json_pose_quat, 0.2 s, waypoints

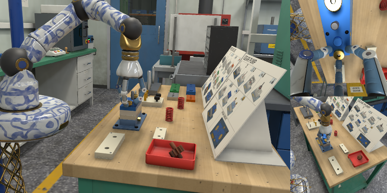R 485 52 945, -2 1 -100, 89 -46 -2, 37, tips 0 -26 146, 23 13 146, -23 14 147. Base. Camera 811 -840 1210, -28 93 -25, 96 29 4
{"arm": {"position": [0.485, 0.052, 0.945], "rotation": [0.007, -0.853, -0.521, 0.006], "gripper": 0.037, "thumb": [0.000, -0.026, 0.146], "index": [0.023, 0.013, 0.146], "middle": [-0.023, 0.014, 0.147]}, "base": [0.000, 0.000, 0.000]}

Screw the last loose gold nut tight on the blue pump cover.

{"arm": {"position": [0.485, 0.052, 0.951], "thumb": [0.000, -0.027, 0.146], "index": [0.024, 0.013, 0.146], "middle": [-0.023, 0.013, 0.147]}}
